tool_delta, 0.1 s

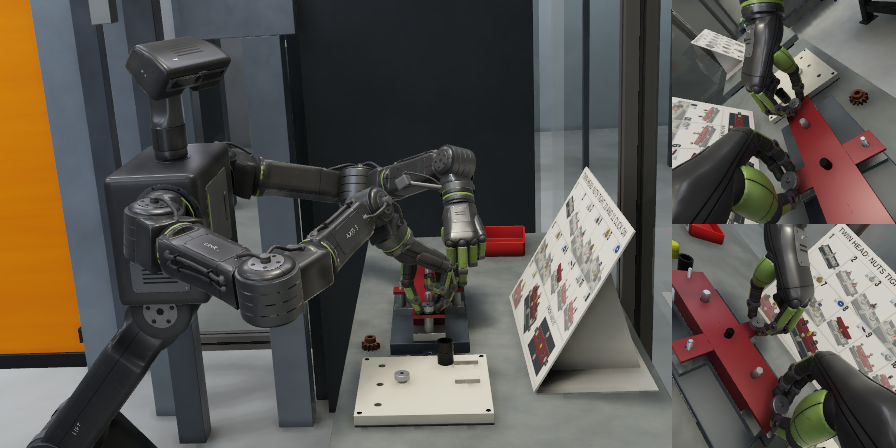R 118 617 1567, 0 100 1, 95 0 32, 16, tips 15 31 124, 24 62 125, 6 62 125, -10 40 58, -21 40 52. L 184 614 1686, 0 100 0, 2 0 100, 16, tips 15 -31 124, 24 -63 126, 6 -61 125, -9 -41 58, -21 -41 52. Base. Camera 703, -2 28 96, 100 7 0

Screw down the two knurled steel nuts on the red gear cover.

R500501499500500544485t502518494i498491497m499493497r500500500l500500500 L501500501500499544485t502482494i498512496m500508497r499499499l500499499 B500500500
